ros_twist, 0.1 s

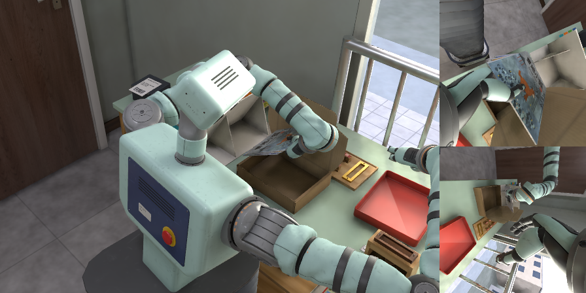R 491 -298 354, 69 13 -71, -18 98 0, 57, tips 13 5 105, 18 74 106, 3 75 105. L 489 56 210, 72 60 -36, 56 -19 81, 0, tips 33 -43 99, 17 -44 106, 4 -31 98. Base. Camera -442 -666 1139, 51 58 -63, 75 -66 0

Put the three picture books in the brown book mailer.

right_twist: {linear: {x: 0.000, y: 0.000, z: 0.000}, angular: {x: 0.00, y: 0.00, z: 0.00}}
right_gripper: {position: 0.057}
right_thumb: {thumb_x: 0.000, thumb_y: 0.000, thumb_z: 0.000}
right_index: {index_x: 0.000, index_y: 0.000, index_z: 0.000}
right_middle: {middle_x: 0.000, middle_y: 0.000, middle_z: 0.000}
left_twist: {linear: {x: 0.008, y: 0.004, z: -0.030}, angular: {x: -0.07, y: 0.03, z: 0.03}}
left_gripper: {position: 0.000}
left_thumb: {thumb_x: 0.000, thumb_y: 0.000, thumb_z: 0.000}
left_index: {index_x: 0.000, index_y: 0.000, index_z: 0.000}
left_middle: {middle_x: 0.000, middle_y: 0.000, middle_z: 0.000}
cmd_vel: {linear: {x: 0.000, y: 0.000}, angular: {z: 0.00}}
